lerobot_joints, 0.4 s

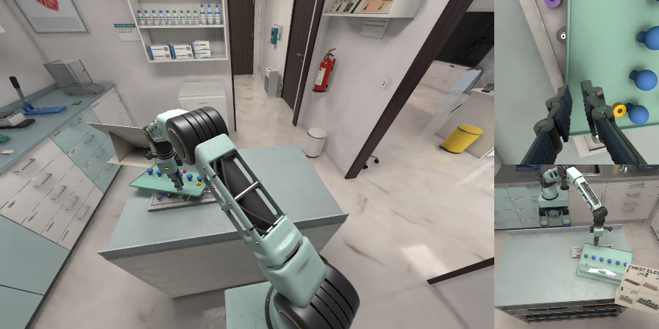R joints -34 52 1 67 -1 61 -53, 547 356 978, 0 -1 -100, 100 -3 0, 16. Torso joints 430. Base. Camera 2 122 1572, 72 -11 -68, -16 -99 0
{"j1.pos": -34.2, "j2.pos": 52.4, "j3.pos": 0.8, "j4.pos": 66.6, "j5.pos": -0.9, "j6.pos": 61.4, "j7.pos": -53.4, "grip.pos": 12, "t1.pos": 429.8, "forward.pos": 0.0, "left.pos": 0.0, "turn_left.pos": 0.0}

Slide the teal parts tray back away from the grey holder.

{"j1.pos": -34.2, "j2.pos": 52.4, "j3.pos": 0.7, "j4.pos": 66.5, "j5.pos": -0.9, "j6.pos": 61.5, "j7.pos": -53.4, "grip.pos": 12, "t1.pos": 429.8, "forward.pos": 0.0, "left.pos": 5.1, "turn_left.pos": 0.0}
